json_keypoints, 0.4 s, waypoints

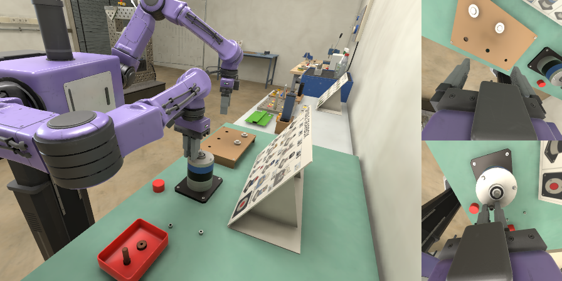R 426 3 139, 0 0 -100, 93 -36 0, 15. L 491 310 198, 0 0 -100, 0 -100 0, 94. Base. Camera 562 -557 488, -12 88 -46, 98 17 7
{"right": {"points": [426.5, 2.3, 259.2, 409.7, 8.7, 139.2, 442.4, -3.7, 139.1]}, "left": {"points": [491.4, 309.3, 317.5, 491.1, 252.6, 197.4, 491.1, 366.6, 197.6]}, "base": [0.0, 0.0, 0.000]}

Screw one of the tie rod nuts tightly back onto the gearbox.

{"right": {"points": [426.7, 2.7, 260.4, 412.0, -6.9, 140.4, 441.4, 12.2, 140.4]}, "left": {"points": [491.7, 309.7, 317.6, 491.9, 252.8, 197.5, 492.1, 366.8, 197.7]}, "base": [0.1, 0.0, 0.000]}
